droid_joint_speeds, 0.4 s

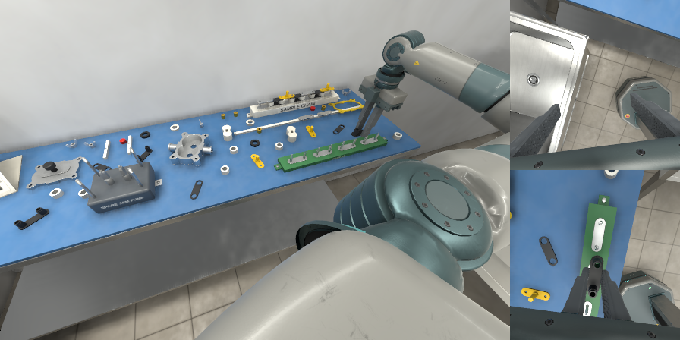R joints 101 114 -94 106 -92 97 -73, 254 -721 87, 0 1 -100, -91 42 0, 22. L joints -10 119 23 109 121 -90 28, 451 474 308, 0 0 -100, 0 -100 0, 128. Torso joints 699. Base. Head -44 49. Camera 107 -55 541, 46 -45 -76, -70 -72 0

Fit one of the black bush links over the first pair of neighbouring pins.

[-0.02, 0.01, -0.05, -0.05, -0.02, -0.07, -0.06, 1.00, 0.00, 0.00, 0.00, 0.00, 0.00, 0.00, 0.00, 0.00, 0.000, 0.000, 0.000, 0.000, 0.00, 0.00]
